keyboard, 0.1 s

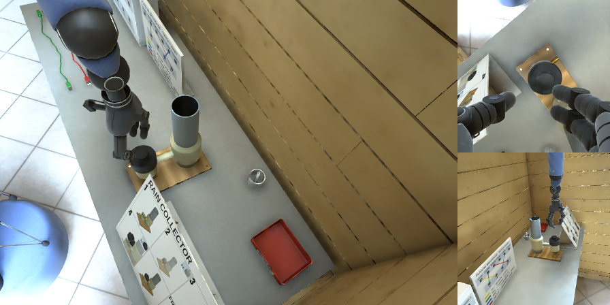R -179 689 402, 1 100 -1, 18 1 98, 48, tips 0 -36 176, 15 34 178, -15 34 178. Base. Camera 971, 10 87 49, 99 -12 0

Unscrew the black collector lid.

> a3 f11 w4
